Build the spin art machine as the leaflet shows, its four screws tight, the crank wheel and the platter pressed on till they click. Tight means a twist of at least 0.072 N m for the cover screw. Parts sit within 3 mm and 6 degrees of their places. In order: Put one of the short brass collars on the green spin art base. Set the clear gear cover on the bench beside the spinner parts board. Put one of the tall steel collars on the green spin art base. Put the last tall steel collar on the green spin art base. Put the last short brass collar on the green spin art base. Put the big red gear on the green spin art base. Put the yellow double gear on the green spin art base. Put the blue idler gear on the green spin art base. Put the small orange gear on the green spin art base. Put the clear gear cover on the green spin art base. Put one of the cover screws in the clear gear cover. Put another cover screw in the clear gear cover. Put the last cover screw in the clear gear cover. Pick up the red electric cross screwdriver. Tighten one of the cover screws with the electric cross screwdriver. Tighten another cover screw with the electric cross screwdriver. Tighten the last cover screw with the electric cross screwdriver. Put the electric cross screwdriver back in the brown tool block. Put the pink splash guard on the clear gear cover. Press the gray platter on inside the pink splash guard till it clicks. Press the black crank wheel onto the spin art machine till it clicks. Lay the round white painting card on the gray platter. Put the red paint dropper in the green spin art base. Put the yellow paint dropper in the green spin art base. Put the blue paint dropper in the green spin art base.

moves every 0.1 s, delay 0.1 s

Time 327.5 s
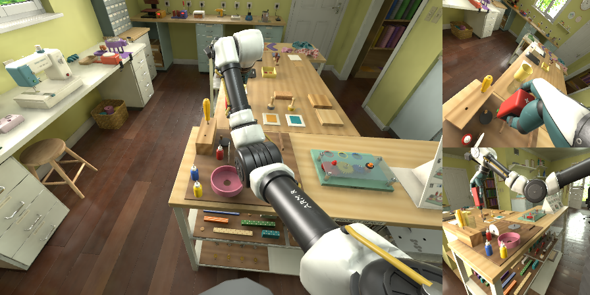C543 R513587413493600501499499600036t514521624i523571626m506572625r490543556l478542551e525585322 E477542

hold
hold
hold
hold
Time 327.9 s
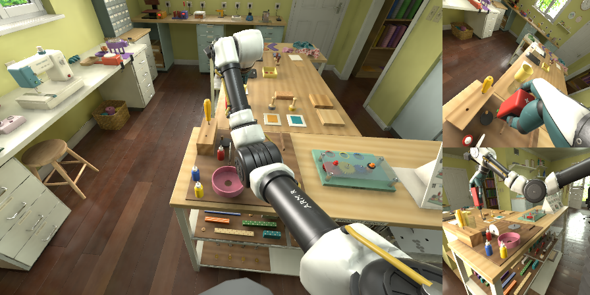C543 R512587413492600501499499600036t514521624i523571626m506572625r490543556l478542551e522585323 E477542

hold
hold
R500497498
hold
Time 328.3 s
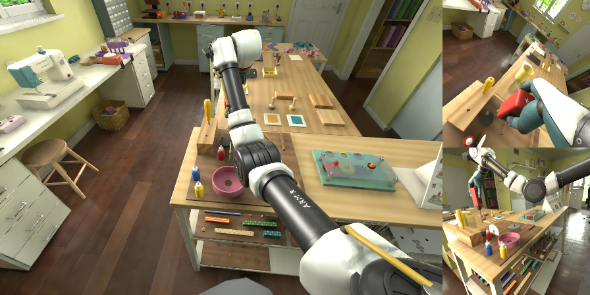C543 R511587413492600501499499600036t514521624i523571626m506572625r490543556l478542551e522584323 E477542

hold
hold
R481493496500504500500
R462489494500507500500
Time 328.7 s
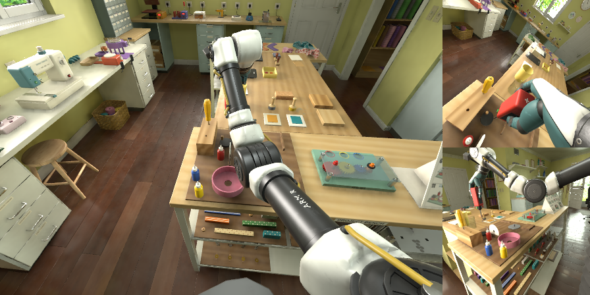C543 R511587413492600501500499600036t514521624i523571626m506572625r490543556l478542551e522585323 E477542

R451486493500509500500
R454487493501509500500
R461492494501508500500
R469499495500507500500
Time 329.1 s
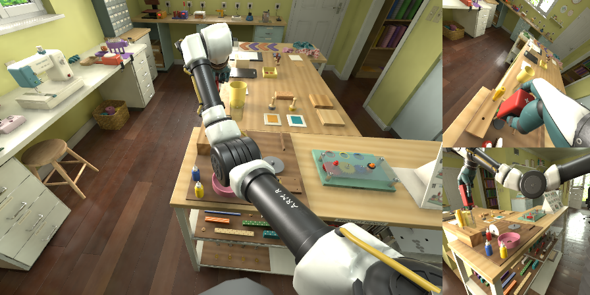C543 R493583411492600503512498599036t514521624i523571626m506572625r490543556l478542551e510579321 E477542

R482507496
R493511497
R500508498
hold
